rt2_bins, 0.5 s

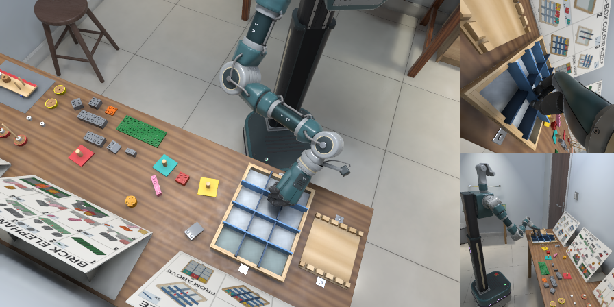R 517 -222 39, -20 -47 -86, 93 -38 -1, 0, tips 15 40 125, 25 55 125, 4 52 125, -10 43 56, -22 41 51. Base. Camera 816 -410 901, -46 7 -89, 9 100 3

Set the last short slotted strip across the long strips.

0 129 127 120 134 139 128 255 128 128 128 128 128 128 128 128 128 128 128 128 128 128 128 128 128 128
